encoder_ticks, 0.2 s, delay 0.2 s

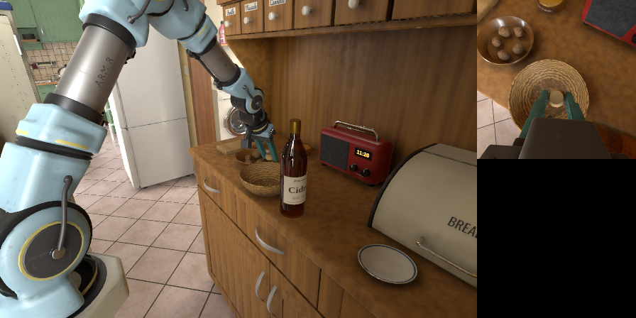R joints 15 33 -8 103 19 14 -17, 768 -357 126, 47 -17 -87, -35 -94 -1, 30. Torso joints 731. Camera -47 -488 476, 88 26 -40, 26 -96 -5
2215,2425,1957,3224,2267,2212,1855,30,731

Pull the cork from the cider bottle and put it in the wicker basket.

2243,2518,2015,3222,2272,2108,1833,1,731
